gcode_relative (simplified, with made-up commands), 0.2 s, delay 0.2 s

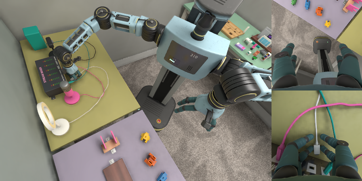R 406 -567 796, -6 1 -100, 9 100 0, 15, tips 19 -15 131, 19 16 131, -19 17 131, -19 -17 131. L 428 133 1138, 0 0 -100, 0 -100 0, 112, tips 19 66 131, 19 -66 131, -19 -66 131, -19 66 131. Base. Camera 728 -28 1612, -49 -15 -86, -50 86 13

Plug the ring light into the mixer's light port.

T1 G91 G1 X0.0 Y0.0 Z0.0 A0.0 B0.0 C0.0 S0.9
T1 M100 (thumb) 0.0 3.5 0.2
T1 M100 (index) 0.0 -2.6 0.0
T1 M100 (middle) 0.0 4.6 0.3
T1 M100 (ring) 0.0 -3.6 0.1
